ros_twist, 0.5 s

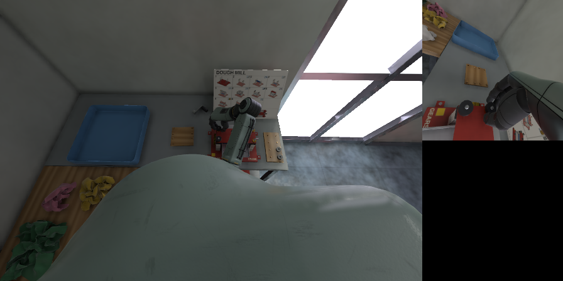R 508 -217 947, 1 0 -100, 78 63 0, 23, tips 19 34 149, 31 75 150, 8 76 151, -13 48 80. Base. Camera 89 -22 1699, 43 -15 -89, -34 -94 0

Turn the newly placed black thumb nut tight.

twist: {linear: {x: 0.000, y: 0.000, z: 0.000}, angular: {x: 0.00, y: 0.00, z: -0.73}}
gripper: {position: 0.003}
thumb: {thumb_x: 0.009, thumb_y: 0.074, thumb_z: -0.033}
index: {index_x: -0.005, index_y: -0.031, index_z: -0.014}
middle: {middle_x: -0.002, middle_y: -0.033, middle_z: -0.017}
ring: {ring_x: 0.000, ring_y: 0.000, ring_z: -0.013}
cmd_vel: {linear: {x: 0.000, y: 0.000}, angular: {z: 0.000}}
